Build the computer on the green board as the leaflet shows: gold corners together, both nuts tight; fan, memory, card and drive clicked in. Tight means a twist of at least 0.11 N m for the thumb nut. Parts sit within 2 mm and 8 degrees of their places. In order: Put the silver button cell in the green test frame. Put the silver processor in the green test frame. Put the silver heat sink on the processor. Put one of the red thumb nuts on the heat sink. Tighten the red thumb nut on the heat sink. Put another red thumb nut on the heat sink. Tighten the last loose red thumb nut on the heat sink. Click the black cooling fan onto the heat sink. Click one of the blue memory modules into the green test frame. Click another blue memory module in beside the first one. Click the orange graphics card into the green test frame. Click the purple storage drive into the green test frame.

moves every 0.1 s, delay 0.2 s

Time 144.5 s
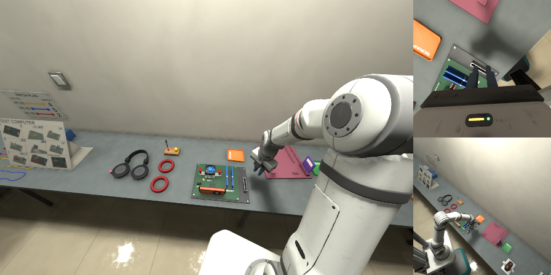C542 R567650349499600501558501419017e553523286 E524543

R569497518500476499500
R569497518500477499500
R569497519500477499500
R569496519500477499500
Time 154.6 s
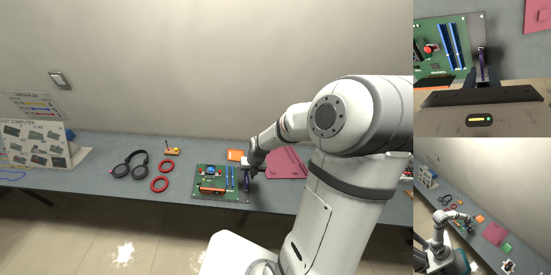C542 R552651345500600500600500490035e549522284 E524543

R500466500
R500478500
R500490500
hold
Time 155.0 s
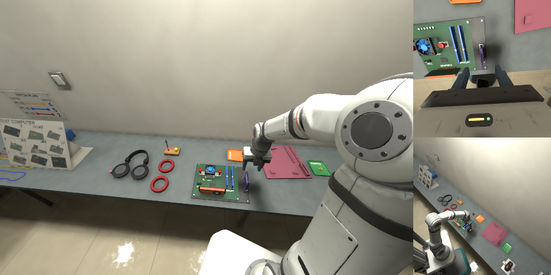C542 R552636345501600500600499490059e548518274 E524543

hold
hold
hold
hold
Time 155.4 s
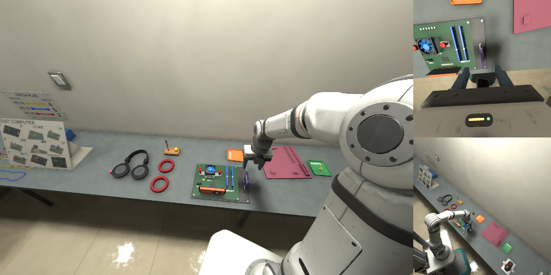C542 R552636345501600500600499490059e548518273 E524543

hold
hold
hold
hold
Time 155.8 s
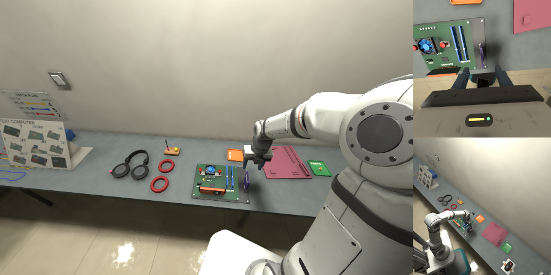C542 R552636345501600500600499490059e548518273 E524543

hold
hold
hold
hold
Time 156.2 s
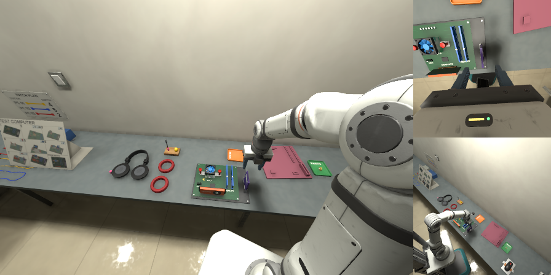C542 R552636345501600500600499490059e548518273 E524543

done
